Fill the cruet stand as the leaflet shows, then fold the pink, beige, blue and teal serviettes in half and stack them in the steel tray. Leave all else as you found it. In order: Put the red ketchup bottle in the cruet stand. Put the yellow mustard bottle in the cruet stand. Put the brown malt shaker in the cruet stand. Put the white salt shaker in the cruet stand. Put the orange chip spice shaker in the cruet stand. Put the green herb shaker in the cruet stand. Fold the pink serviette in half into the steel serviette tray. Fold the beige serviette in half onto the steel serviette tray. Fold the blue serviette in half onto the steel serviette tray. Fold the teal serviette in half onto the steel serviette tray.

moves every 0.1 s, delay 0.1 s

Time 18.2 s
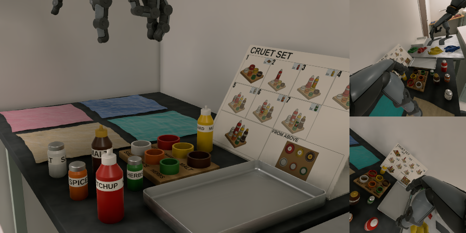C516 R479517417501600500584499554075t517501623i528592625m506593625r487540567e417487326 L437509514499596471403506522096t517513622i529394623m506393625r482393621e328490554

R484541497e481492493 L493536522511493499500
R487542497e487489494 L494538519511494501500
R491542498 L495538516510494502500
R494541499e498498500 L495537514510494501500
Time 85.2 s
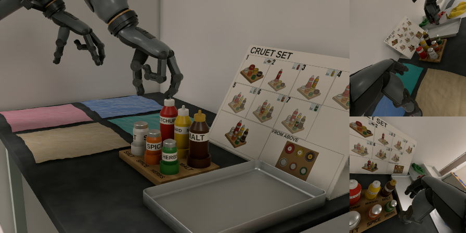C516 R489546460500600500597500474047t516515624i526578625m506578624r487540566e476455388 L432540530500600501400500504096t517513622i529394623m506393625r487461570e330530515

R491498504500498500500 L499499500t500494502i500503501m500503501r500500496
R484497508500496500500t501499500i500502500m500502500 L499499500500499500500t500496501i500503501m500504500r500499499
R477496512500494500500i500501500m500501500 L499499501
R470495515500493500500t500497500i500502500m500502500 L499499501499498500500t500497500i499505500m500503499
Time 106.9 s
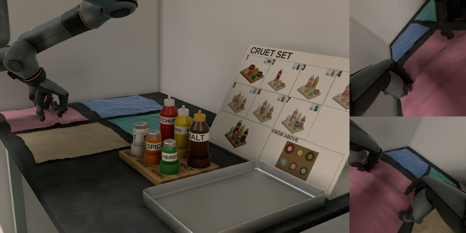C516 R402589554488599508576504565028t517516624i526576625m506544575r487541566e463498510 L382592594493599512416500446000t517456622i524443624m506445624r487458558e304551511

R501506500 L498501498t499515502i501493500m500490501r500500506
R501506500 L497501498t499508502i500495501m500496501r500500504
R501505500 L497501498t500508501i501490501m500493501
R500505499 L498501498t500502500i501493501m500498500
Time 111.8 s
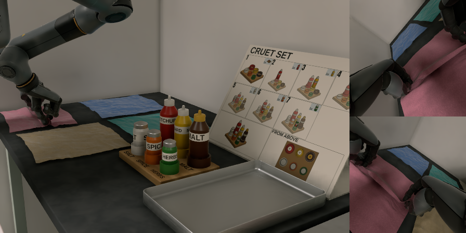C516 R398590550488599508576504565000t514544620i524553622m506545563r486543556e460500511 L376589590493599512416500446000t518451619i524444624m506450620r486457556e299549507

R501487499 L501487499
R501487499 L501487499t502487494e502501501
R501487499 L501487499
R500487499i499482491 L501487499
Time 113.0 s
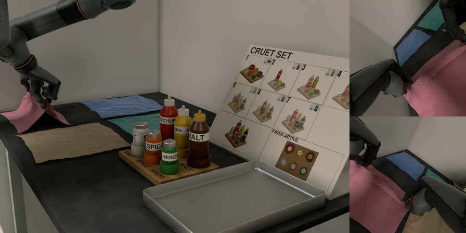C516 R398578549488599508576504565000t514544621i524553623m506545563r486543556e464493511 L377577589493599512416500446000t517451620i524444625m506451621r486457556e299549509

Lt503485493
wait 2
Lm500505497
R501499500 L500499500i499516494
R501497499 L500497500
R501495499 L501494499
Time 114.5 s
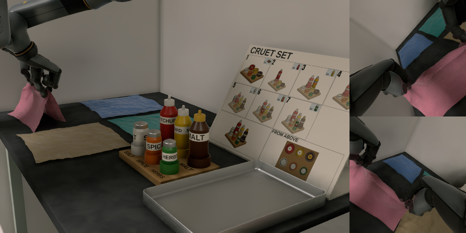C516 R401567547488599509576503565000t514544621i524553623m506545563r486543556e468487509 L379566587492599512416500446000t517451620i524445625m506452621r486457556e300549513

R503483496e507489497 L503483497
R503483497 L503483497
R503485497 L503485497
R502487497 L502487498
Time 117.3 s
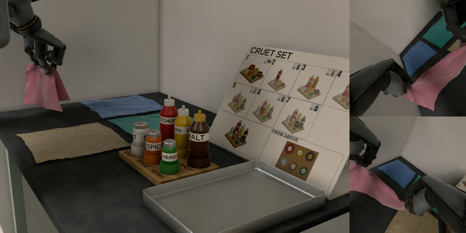C516 R407550546489599509576503564000t514544621i524553623m506545563r486543556e476476504 L385549586492599512415500447000t517451620i524445625m506452621r486457556e307548525

R514484504 L515484505
R515483504500501500500 L516483505500501500500
R515483505 L517482505
R515482505500501500500 L517482505500501499500
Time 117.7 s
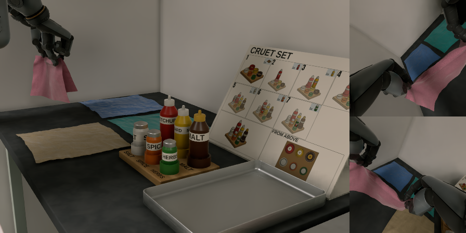C516 R413543548489599509577503563000t514544621i524553623m506545563r486543556e480471499 L392542588492599512415499448000t517451620i524445625m506452621r486457556e314546533

R515482504 L517482506500501499500
R515482504500501500500 L517482506500501500500
R516482505 L517482505500501500500
R516482505500501500500 L517483505
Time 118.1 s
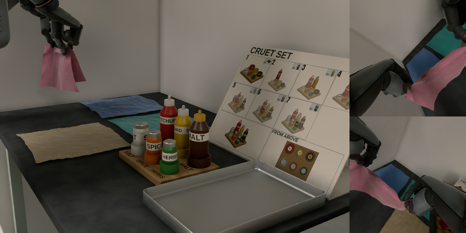C516 R420534550489599509578503562000t514544621i524553623m506545563r486543556e485467493 L400534591493599512414500449000t517451620i524445625m506452621r486457556e322543541

R515482505500502500500 L517483505500501500500
R515482505 L517482506
R515483505500501500500 L516482506500501499500
R514484504 L515484505
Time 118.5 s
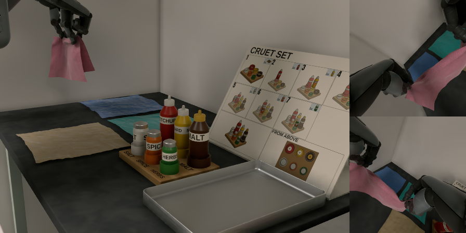C516 R426528552489599509579503561000t514544621i524553623m506545563r486543556e488463487 L406527593493599512413500450000t517451620i524445625m506452621r486457556e330538548

R513485503500501500500 L514485504501501500500
R511487503 L512487504
R509489503 L510489503500501500500
R507491503 L508491503
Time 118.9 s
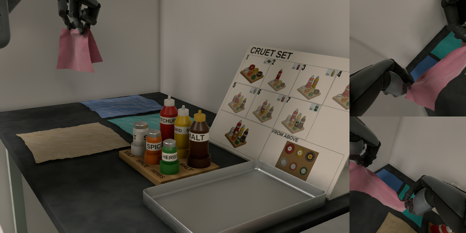C516 R432521554489599509580503560000t514544621i524553623m506545563r486543556e490461483 L413520595493599512412500452000t517451620i524445625m506452621r486457556e336534552

R506493502500501500500 L506493502
R504495501 L504495501
R502497500 L502497501
hold
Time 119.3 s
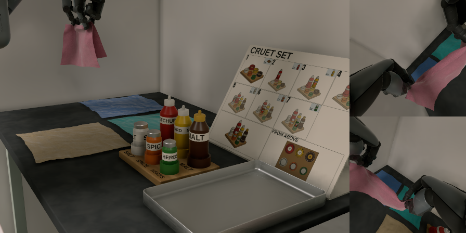C516 R434519554489599509580503559000t514544621i524553623m506545563r486543556e490460482 L415518596493599512412500452000t517451620i524445625m506452621r486457556e338532554

hold
L500500500
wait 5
B500500499
B500500495
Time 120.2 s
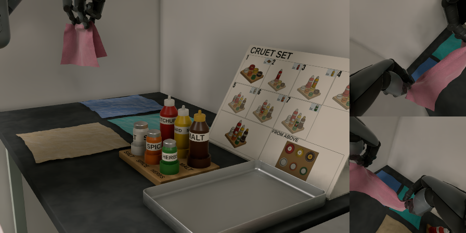C516 R434519554489599509580503559000t514544621i524553623m506545563r486543556e490460482 L415518596493599512412500452000t517451620i524445625m506452621r486457556e338532554

B500500488
B500500479
R502499499 L502499499 B500500471
B500500463
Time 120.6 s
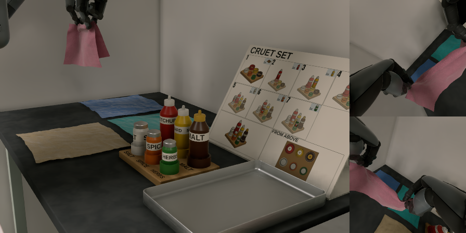C516 R438519552490599509583503556000t514544621i524553623m506545563r486543556e491460475 L420518594494599512410500456000t517451620i524445625m506452621r486457556e343532555

R501500499 B500500457
L501500499500501500500 B500500451
B500500446
B500500440
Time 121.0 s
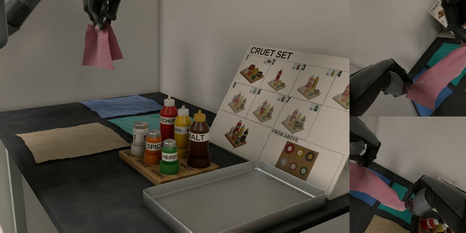C516 R451519541491599511590503544000t514544621i524553623m506545563r486543556e493460457 L439518586496599513405500469000t517451620i524445625m506452621r486457556e358532558

R501500499 Lm500505497 B500500434
B500500429
B500500425
B500500422
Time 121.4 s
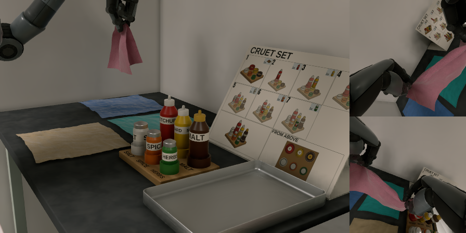C516 R468519520494599513597503523000t514544621i524553623m506545563r486543556e491460431 L467518566499599514400500492000t517451620i524444625m506452621r486457556e380532558

B500500420
L500500499 B500500418
B500500416
B500500415
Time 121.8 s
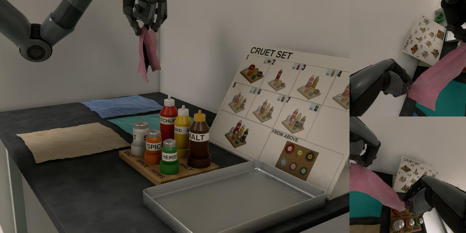C516 R480519498496599514600503501000t514544621i524553623m506545563r486543556e481460402 L489518543502599514401500513000t517451620i524444625m506452621r486457556e404532553

B500500416
B500500417
B500500418
R499499500 B500500421
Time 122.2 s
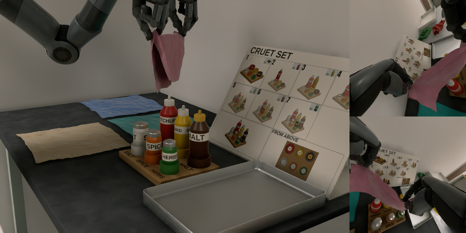C516 R487519469500599514597503476000t514544621i524553623m506545563r486543556e464460376 L507518510505599513407500537000t517451620i524444625m506453621r486457556e428532541

B500500424
B500500428
B500500432
B500500438
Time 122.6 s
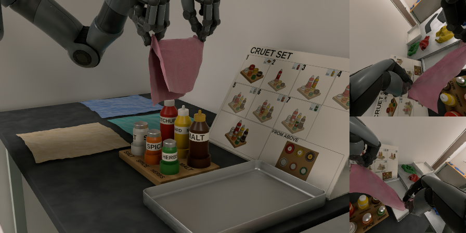C516 R487519442503599514589503455000t514544621i524553623m506545563r486543556e444460357 L515518478508599512418500557000t517451620i524444625m506453621r486457556e445532526

B500500443
R500500501 L500499502 B500500449
B500500456
R500500501 B500500463
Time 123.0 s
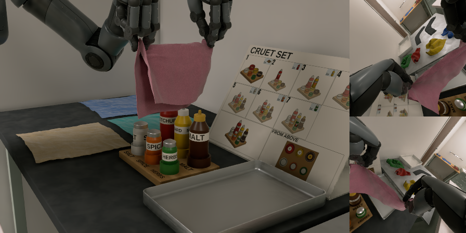C516 R483519423506599513581503441000t514544621i524553623m506545563r486543556e428460347 L517518453510599510429500570000t517451620i524444625m506453621r486457556e455532513

B500500470
L500500501 B500500477
R500500501 B500500485
R500500502 L500500502 B500500492
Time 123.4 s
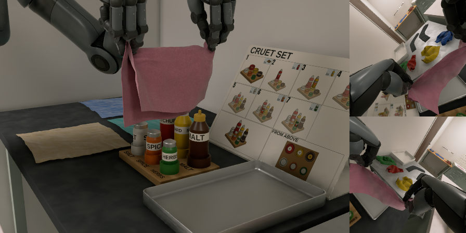C516 R480519413507599513575503434000t514544621i524553623m506545563r486543556e420460343 L516518440511599509435500576000t517451620i524444625m506453621r486457556e459532507

hold
hold
hold
hold
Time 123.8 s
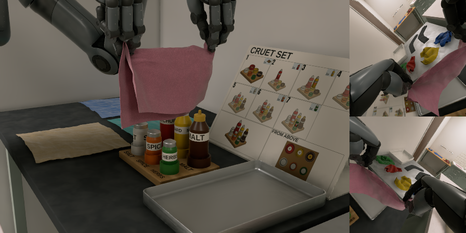C516 R479519413507599513575503433000t514544621i524553623m506545563r486543556e420460343 L516518440511599509436500577000t517451620i524444625m506453621r486457556e459532507

hold
hold
hold
hold
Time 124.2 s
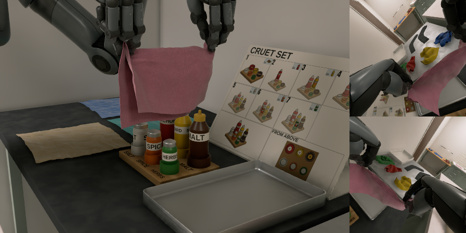C516 R479519413507599513575503434000t514544621i524553623m506545563r486543556e420460343 L516518440511599509436500577000t517451620i524444625m506453621r486457556e459532507

hold
hold
R501501501 L502501501
R504502503500501500500 L504502502500501500500
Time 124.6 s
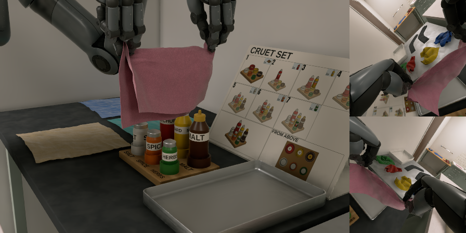C516 R480519413507599513575503434000t514544621i524553623m506545563r486543556e420460343 L516518440511599509436500577000t517451620i524444625m506453621r486457556e459532507

R506504505 L507504503
R508505506500501500500 L509505504500501500500
R510506507500502500500 L512506505500502500500
R511507508500503500500 L514507505500503500500
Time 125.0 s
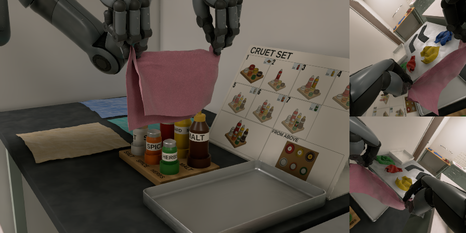C516 R483521416507599512573504432000t514544621i524553623m506545563r486543556e424462346 L520520442511599509437500578000t517451620i524444625m506453621r486457556e459532508

R513508509500503500500 L516509506500503500500
R515509511500503500500 L517510507500503500500
R515512512500503500500 L518512509500503499500
R514514511500504499500 L517514509500503499500
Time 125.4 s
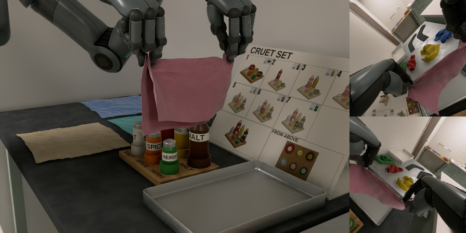C516 R489525420507599512570504429000t514544621i524553623m506545563r486543556e430464352 L528524445511599508441500581000t517451620i524444625m506453621r486457556e460531510

R513516511500503499500 L515516508500503500500
R511517511500502500500 L513517507500502500500
R509519510500502500500 L511519507500502500500
R508520509 L510521508500502500500
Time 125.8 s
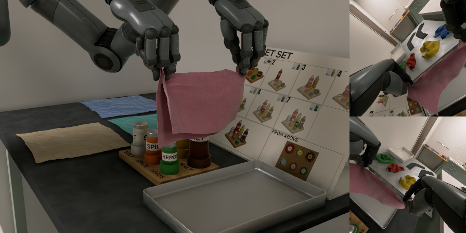C516 R495534425508599512567504426000t514544621i524553623m506545563r486543556e436468359 L534533448511599508445500583000t517451620i524444625m506453621r486457556e458532512

R508521509500502499500 L509521508500502499500
R508522509 L508522507
R506522508500502500500 L507522506500501500500
R504522506 L505522505500502500500
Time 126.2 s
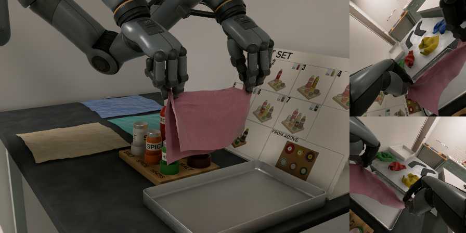C516 R498544429508599511565503424000t514544621i524553623m506545563r486543556e440473364 L538543451512599507446500584000t517451620i524444625m506453621r486457556e456534515

R502521503 L503521503
R501519501 L501519501
R500516501 L500516499
R500513500 L499514499
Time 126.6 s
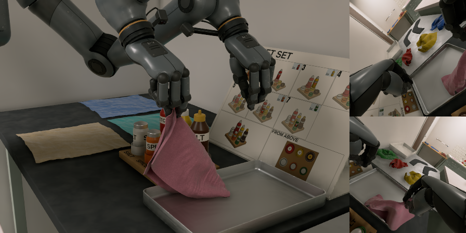C516 R498551430508599511565503424000t514544621i524553623m506545563r486543556e441477366 L539550452512599507447500585000t517451620i524444625m506453620r486457556e454536516

R500510500 L500510500
R500508500 L500508501
R500505500 L500505500
R500503500 L499503500t502487494i499515494m500502499r500499499
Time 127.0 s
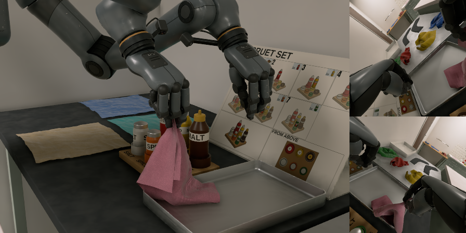C516 R499555430508599511565503424000t514544621i524553623m506545563r486543556e441479367 L539554452512599507447500585000t517451620i524444625m506453620r486457556e452537516

Lt501495497i499510496m500499501r500499498
L500501500t499503500i500505498m500495503r500499498
Lt499507501i500503499m500493503r500501500
Lm500493503r500501503
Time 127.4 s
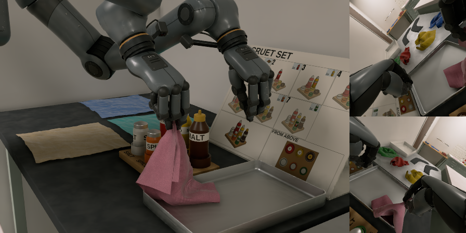C516 R499555430508599511565503424000t514544621i524553623m506545563r486543556e441479367 L539554452512599507447500585000t518454620i524444625m506452621r486457555e452537516

Lr500501504
Lm500494503r500501504
Li500502500r500501503
L499499501r500501502
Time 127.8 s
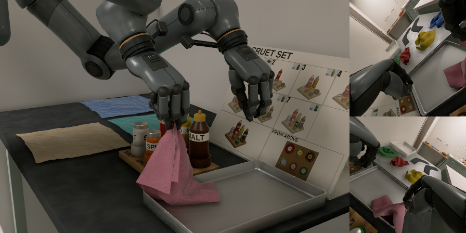C516 R499555430508599511565503424000t514544621i524553623m506545563r486543556e441479367 L539554452512599507447500585000t517458621i524446625m506447624r487458559e452537516

R500498499 L499497502t500499500i500502500m500501500
R501496498 L500496504t501490496i499507497m500505498r500500501
R502493498 L500493506500499500500t503481491i499511495m500510495r500500499
R503491498 L499491508t503484493i499509496m500508496r500499497
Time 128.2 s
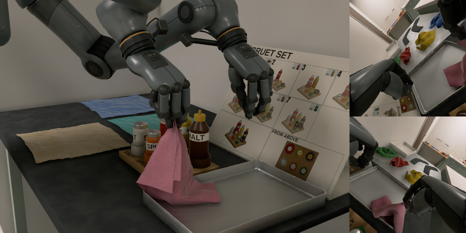C516 R499553429508599511565503424000t514544621i524553623m506545563r486543556e441478366 L539552453512599507446500584000t516456620i524448625m506449623r487459560e452537517

R503489497 L499490510501498500500t502493497i500504498m500503498
R504487496 L499488512t501502500i500501500m500499500r500499497
R505485495 L499485514500498500500t500504501i500499501m500498501
R506483495 L499484516r500500501
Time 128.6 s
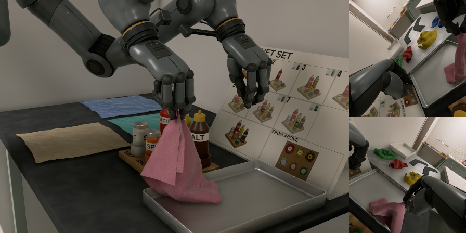C516 R501548427508599511565503424000t514544621i524553623m506545563r486543556e440476365 L538547458512599508444500583000t516457621i524446625m506448624r486458557e452536519

R506482495 L498483516500498501500r500501503
R506482494 L498482517500498501500t501495498i500504498m500502499r500501504
R506482494 L499482517500498500500t502485494i499509496m500507496r500501502
R507481494 L498483518500498500500t503479491i499512495m500510495r500500499
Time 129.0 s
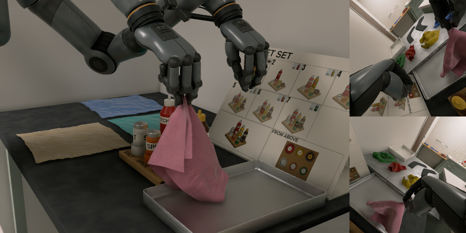C516 R504540425508599511565503424000t514544621i524553623m506545563r486543556e439472364 L537540466511599508442500582000t516457620i524447625m506448623r487459560e453534523

R508482495 L497484519500497500500t502488495i499507497m500505497r500499497
R509483496 L496487519500497501500t501498499i500502499m500501500
R511484498502501498500 L495490520499497502500t500504501i500499500m500498501r500499498e497501505
R513485499503502497500 L494492522497496503500
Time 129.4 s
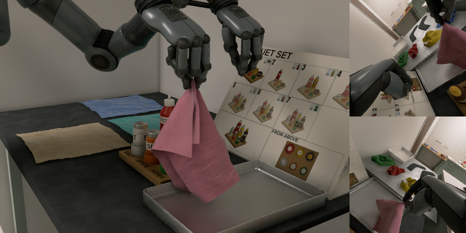C516 R508533423509599512564503424000t514544621i524553623m506545563r486543556e438469363 L536534474510599508439500579000t516456620i524446625m506448624r486458557e452534526

R514487500503502497500 L493494522497496504500r500501502
R515488501502502496500 L492495523497496504500i500501500r500501503
R516488502502502496500 L492496523497496504500r500501503
R517489503503502496500 L492497522497496504500t500506502i500501501m500501501r500501508
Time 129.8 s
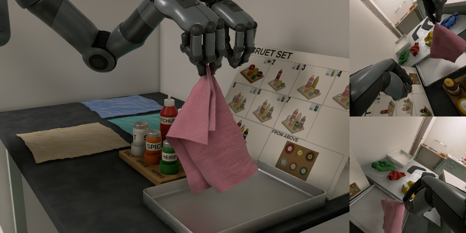C516 R515527424515598516562503422000t514544621i524553623m506545563r486543556e439468365 L532531484504600503434500575000t516458621i524446625m506447624r487458560e449535530

R517491504503502496500 L492498519497496503500t500505502m500502501
R517493506503501496500 L493499516498496503500t500503501i500501500
R518495508503501495500 L495499513499497502500r500500502
R519497509504501494500 L496499510t500499500i500501499
